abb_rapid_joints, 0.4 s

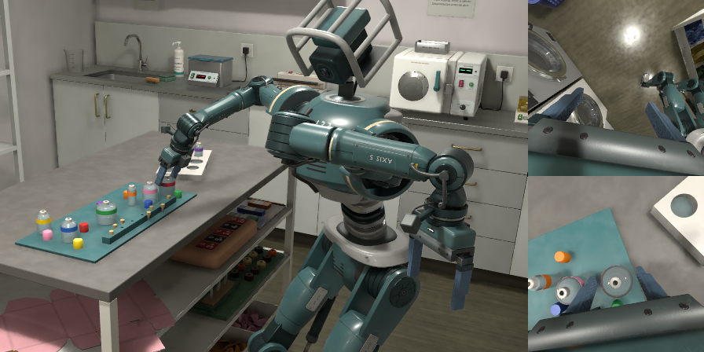R joints 66 99 -82 120 -122 71 83, 356 -519 57, 26 -35 -90, -79 -61 1, 69. L joints 109 13 79 112 70 89 53, 164 571 203, 0 0 -100, 0 -100 0, 110. Torso joints 385. Base. Camera 817 1320 706, -38 -87 -32, -92 39 4
T_ROB_R: MoveAbsJ [66.3,98.6,-81.7,120.3,-121.7,70.6,83.1], vmax, fine, tool0;
T_ROB_R: g_MoveTo 68.5;
T_ROB_L: MoveAbsJ [109.4,13.4,79.1,112.0,70.2,88.6,53.1], vmax, fine, tool0;
T_ROB_L: g_MoveTo 110.0;
Set_torso [384.5];
Set_base [0.0,0.0,0.0];

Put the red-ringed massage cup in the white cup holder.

T_ROB_R: MoveAbsJ [65.5,98.4,-82.6,120.2,-123.1,68.9,83.8], vmax, fine, tool0;
Set_base [-0.1,-0.1,0.0];
